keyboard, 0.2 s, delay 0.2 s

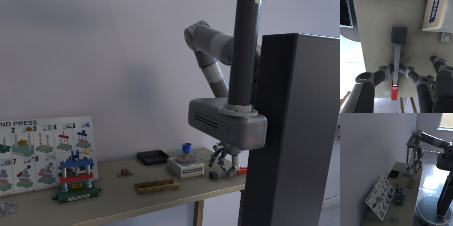R 307 526 1208, 1 100 7, -47 -6 88, 5, tips 0 -16 175, 30 95 176, 0 13 177, -30 98 175. Base. Camera 558, 1 20 98, 100 -5 0

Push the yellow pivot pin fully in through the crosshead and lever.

> a6 r25 s5 e1 x5
